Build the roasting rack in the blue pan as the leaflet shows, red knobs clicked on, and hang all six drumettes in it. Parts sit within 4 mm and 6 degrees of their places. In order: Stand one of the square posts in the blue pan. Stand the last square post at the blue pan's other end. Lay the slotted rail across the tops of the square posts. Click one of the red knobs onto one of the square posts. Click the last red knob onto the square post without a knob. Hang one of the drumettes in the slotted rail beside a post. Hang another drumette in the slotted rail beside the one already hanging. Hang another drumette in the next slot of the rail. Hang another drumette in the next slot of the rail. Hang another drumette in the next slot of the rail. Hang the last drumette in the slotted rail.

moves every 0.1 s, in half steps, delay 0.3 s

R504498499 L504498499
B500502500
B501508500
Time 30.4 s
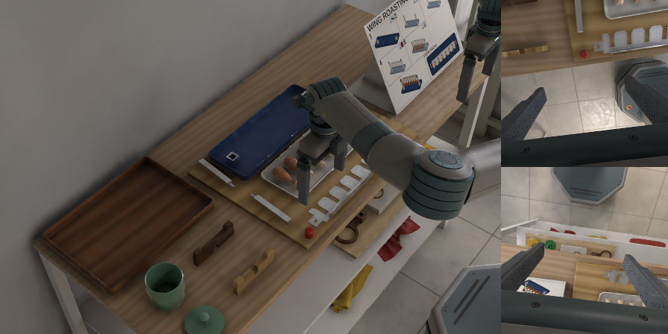C547 R638793592500600500436500423128e676692660 L534801514500600500564500577128e576721441

R502500500 L502498500 B501516500
B502525500
B503532499
B503539499
B503545500
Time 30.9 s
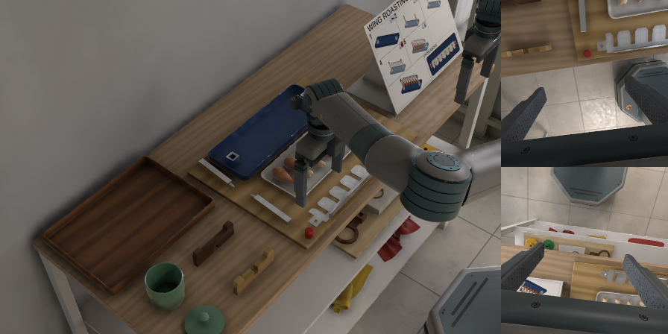C547 R635793589500600500436500424128e674692657 L531800511500600500564500577128e574721438

B504551500
B505555499
R502498500 B505559499
L502498500 B505561499
B505563499
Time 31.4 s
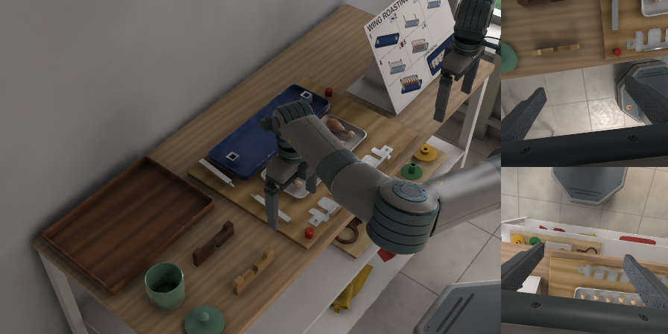C547 R616793570500600500435500424128e654692637 L512800492500600500565500576128e553721419

B505563499
B505562500
B505560500
B504558499
B504554499
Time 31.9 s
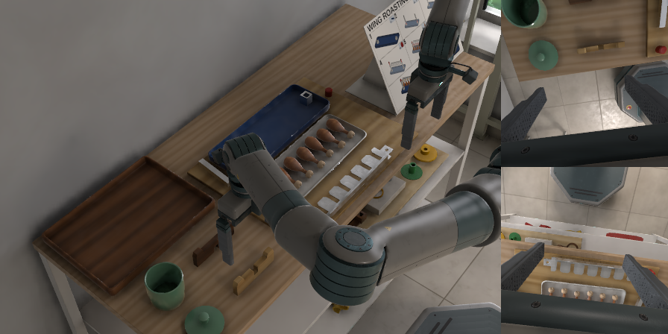C547 R592793546500600500435500424128e631692614 L487801468500600500565500576128e529721395

B504550499
B504544500
B503537500
B503530500
B502523499
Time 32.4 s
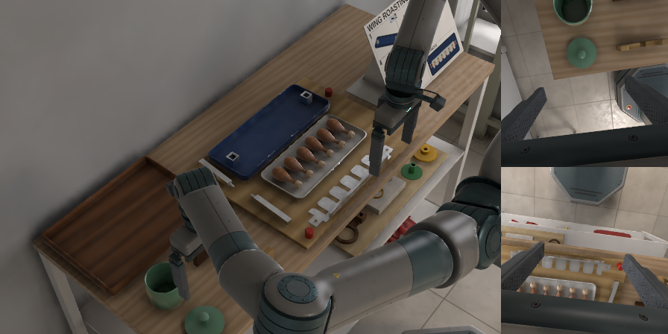C547 R572793526500600500435500424128e611692594 L467801448500600500565500576128e509720375

B501515499
hold
hold
hold
hold
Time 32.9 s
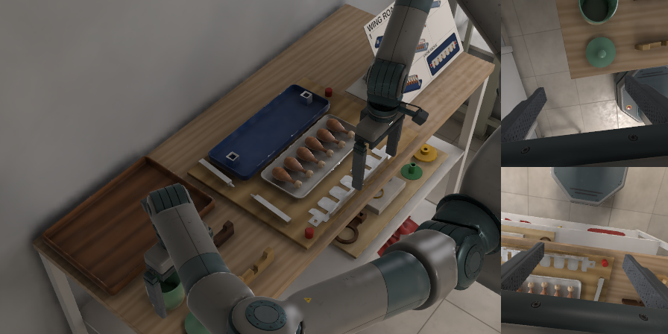C547 R564793518500600500435500424128e604692586 L459801441500600500565500576128e501720368

hold
hold
hold
hold
hold
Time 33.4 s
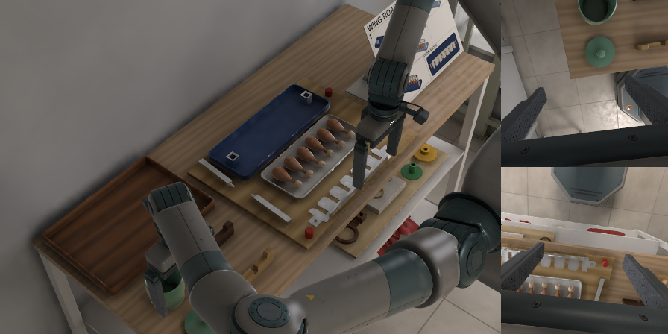C547 R564793519500600500435500424128e603692586 L459801441500600500565500576128e501721368

hold
hold
hold
R478518510500500500460
R451538520500500500460
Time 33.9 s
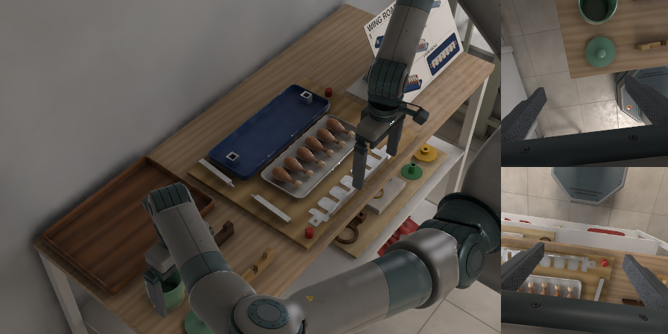C547 R564793519500600500435500424128e603692586 L460800441500600500565500576128e501720368

R423560531500500500460
R404572537498500499460e446570507
R397578541492502494460
R397578541487502487472
R398578539481504482500
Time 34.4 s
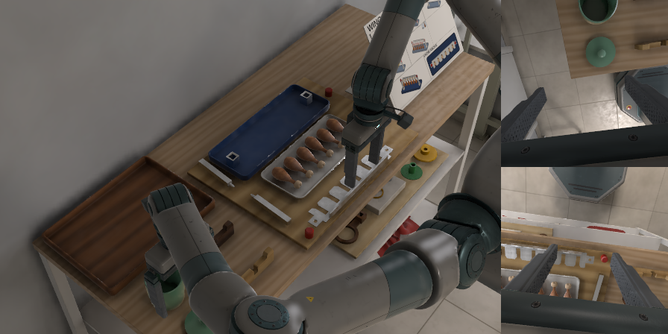C547 R553802523501600500435500424055e597701587 L459801441500600500565500576128e501720368

R398580539478504478500
R400580538478504478500
R402582536478504478500
R404580536478504478500
R407578533478504478500e430624441
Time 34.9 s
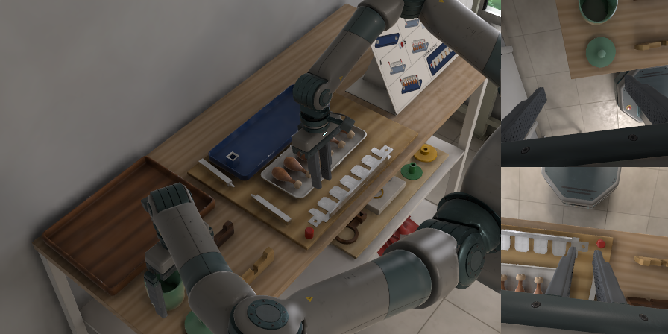C547 R531818531515598487433500426027e585725590 L459801441500600500565500576128e501720368

R418570528481502482500
R431564523484502485500
R443556520487502487500
R454556515489502488500
R465556510489502488500
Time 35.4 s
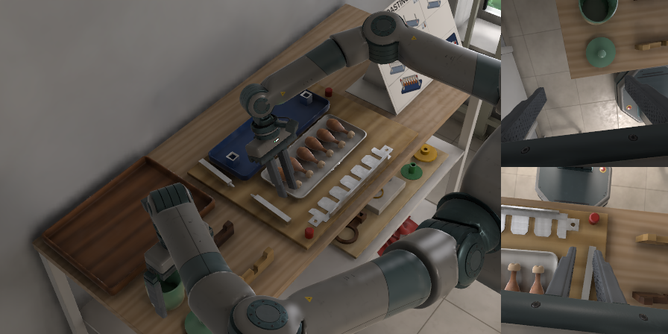C547 R512835538530591472431500427027e572750579 L459801441500600500565500576128e501721368

R480546503
R494526499495502497500
hold
hold
R504498499
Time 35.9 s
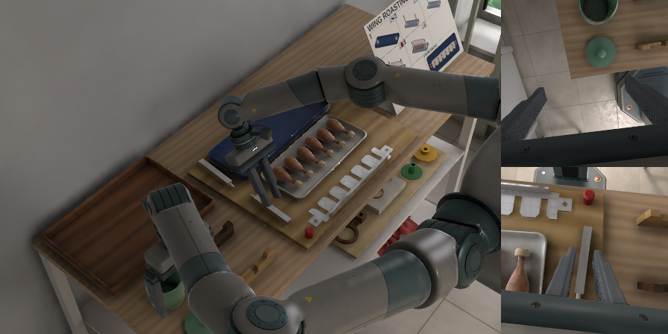C547 R505845540536587465430500428027e564765563 L459801441500600500565500576128e501720368

hold
hold
R507514496
R511530493502498500500
R515540492
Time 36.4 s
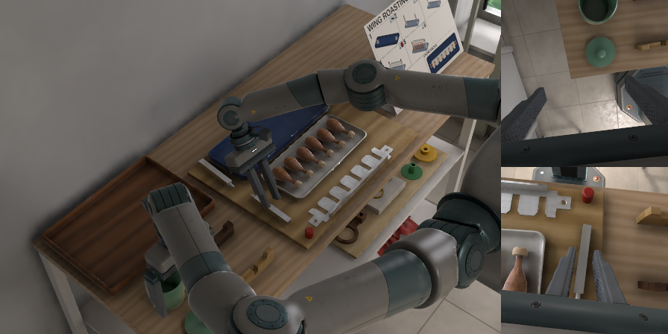C547 R505846540536587465430500428027e564766563 L459801441500600500565500576128e501720368

R513536493
R509522496500500500500
hold
hold
hold
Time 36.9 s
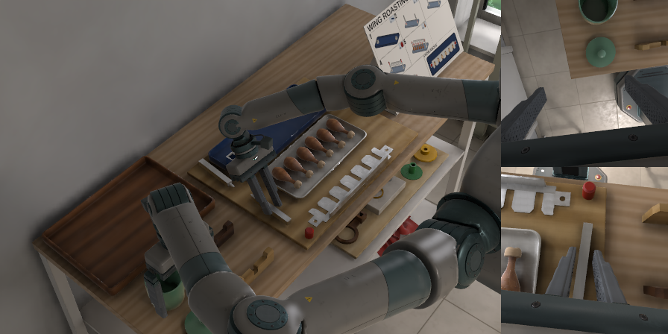C547 R506852539536587466431501428027e564770562 L459801441500600500565500576128e501720368

hold
hold
R506498501
R510496500
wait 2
R506496499
hold
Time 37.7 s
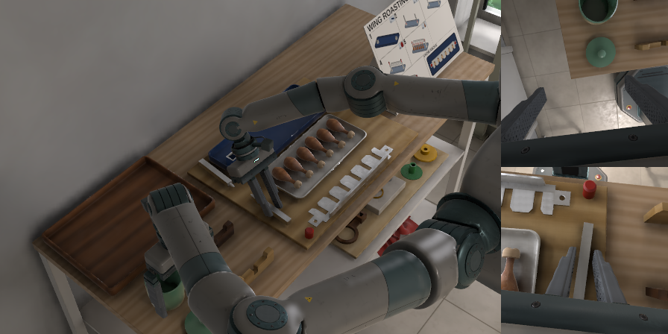C547 R506853539536587466431501428027e564770563 L459801441500600500565500576128e501720368

hold
hold
R504498501500500500472
hold
hold
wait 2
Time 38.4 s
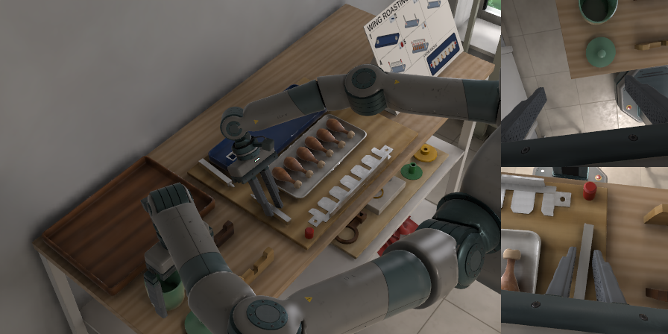C547 R507852539536587466431500428015e564770563 L459801441500600500565500576128e501720368

hold
R501478504506500507500
R498460511512500514500
R491450523518500524500
R485452532524500529500
R479458540527500535500e524416550 Le497500505
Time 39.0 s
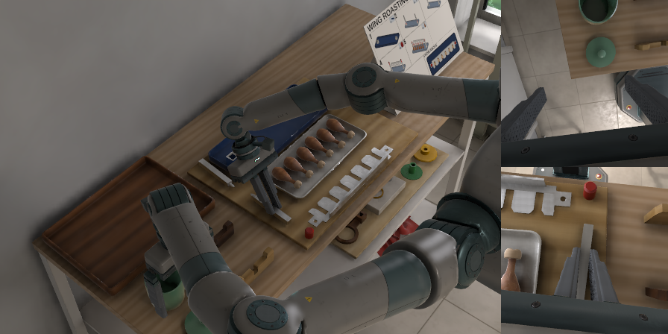C547 R506850539534589468431501428015e566766566 L459801441500600500565500576128e501720368

R473464543529498536500
R472466546529498536500
R472468548531498536500
R472468548531498536500
R473470550531498536500
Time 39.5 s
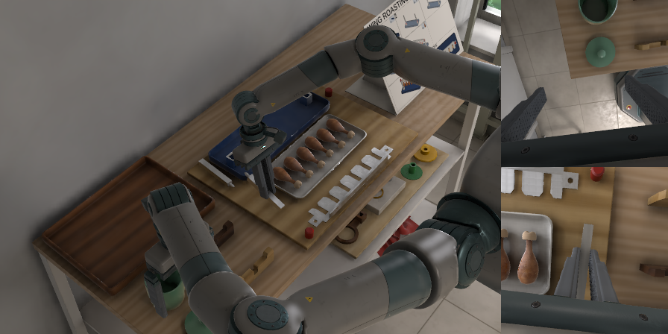C547 R501842547512598487432499427015e571748578 L459801441500600500565500576128e501721368

R472470548531498536500
R472472548531498536500
R472472548531498536500
R471472550531498536500
R471472550531498536500e504464493
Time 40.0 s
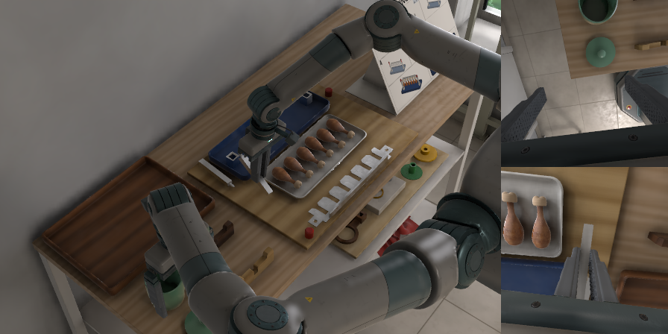C547 R495837558486599510433498426015e576734581 L459801441500600500565500576128e501721368

R473472550531498536500e504486501
R473474550531498536500e507504511
R471476550533500535500e506524517
R469476551534500537500e501528512
R469476549534500537500
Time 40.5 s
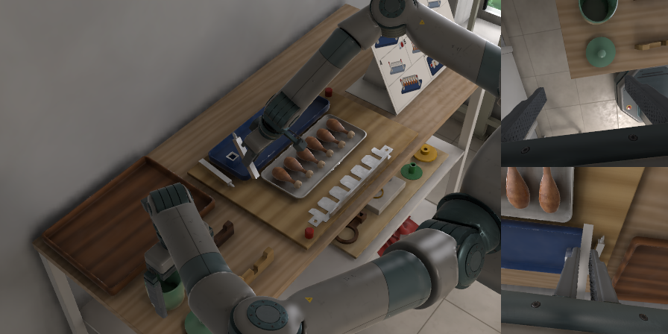C547 R488831568462587531434498424015e578727582 L459801441500600500565500576128e501721368

R469476551534498537500
R470480548533498535500
R473494543531498534500
R478506536527500528500
R487508524519500520500
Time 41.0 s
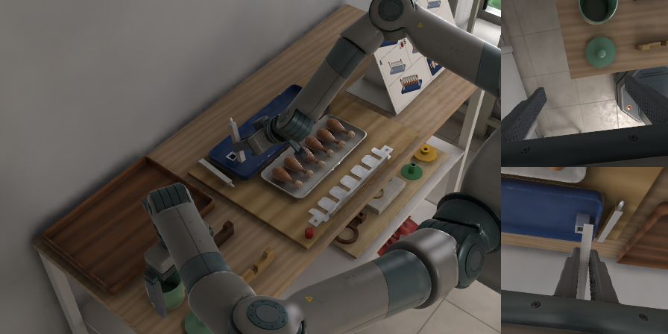C547 R481827579442565549435500424015e578732584 L459801441500600500565500576128e501721368

R495504512
hold
hold
hold
hold
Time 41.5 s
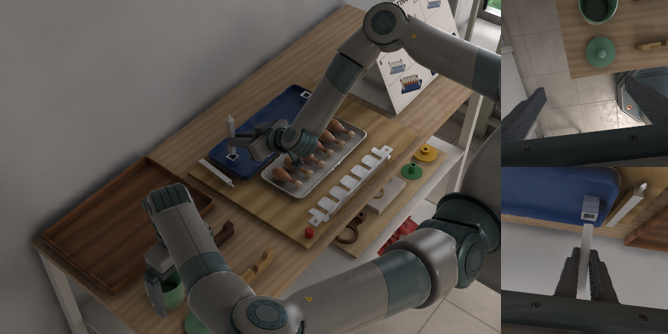C547 R478829584434550556435501424015e576739583 L459801441500600500565500576128e501721368

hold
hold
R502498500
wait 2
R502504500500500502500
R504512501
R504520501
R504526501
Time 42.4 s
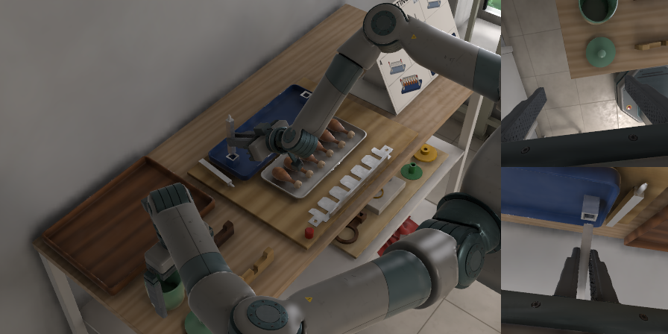C547 R478829584434550556435501424015e576740583 L459801441500600500565500576128e501721368

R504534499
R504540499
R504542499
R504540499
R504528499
